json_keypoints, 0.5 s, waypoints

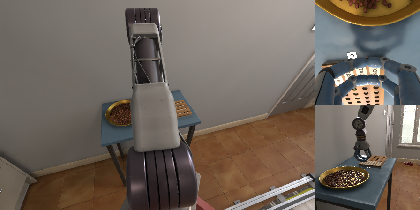R 465 -555 47, -16 -11 -98, 54 -84 0, 0, tips 18 -7 130, 18 7 130, -18 6 131, -18 -6 131. Head -69 42. Camera 172 112 707, 27 -70 -66, -93 -36 0
{"arm": {"points": [484.0, -542.1, 164.3, 459.5, -546.6, 46.5, 470.2, -563.5, 46.6], "thumb": [18.4, -7.1, 130.2], "index": [18.4, 7.0, 130.2], "middle": [-18.4, 5.6, 131.1], "ring": [-18.4, -5.8, 131.2]}, "head": [-1.198, 0.727]}

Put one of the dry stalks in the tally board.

{"arm": {"points": [390.0, -592.7, 153.7, 365.5, -599.7, 36.0, 377.3, -615.8, 36.2], "thumb": [18.4, -4.3, 128.7], "index": [18.4, 1.6, 127.0], "middle": [-18.4, -2.1, 126.9], "ring": [-18.4, 1.8, 126.9]}}
